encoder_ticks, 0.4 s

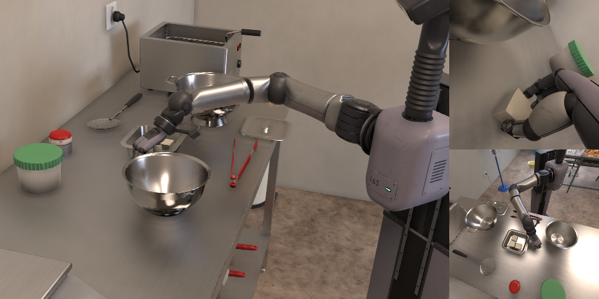R joints 99 87 77 85 -83 -45 -9, 513 -461 19, 9 0 -100, 99 7 9, 21, tips 12 15 105, 12 60 105, 6 36 60, -8 34 54. Torso joints 732. Camera 1123 830 765, -50 -75 -43, -85 53 6
3179,3039,2923,3010,1101,1539,1943,21,12,15,105,12,60,105,6,36,60,-8,34,54,732

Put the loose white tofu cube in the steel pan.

3196,3041,2934,3013,1095,1511,1948,18,13,16,105,13,57,105,6,36,61,-8,34,55,732
